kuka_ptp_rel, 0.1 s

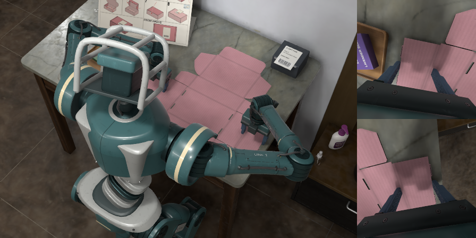R joints 69 55 -90 104 -105 75 -129, 426 -252 13, 0 3 -100, -1 -100 -3, 79. L joints 79 43 -101 103 74 -81 64, 429 211 21, 0 14 -99, 0 -99 -14, 81. Torso joints 349. Base. Camera -570 -594 1569, 48 33 -82, 55 -83 -1

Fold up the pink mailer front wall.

R: GRIP(78.1)
L: PTP_REL {A1 0.63, A2 -2.86, A3 -0.98, A4 -0.94, A5 -0.75, A6 -3.81, A7 2.02}
L: GRIP(75.1)
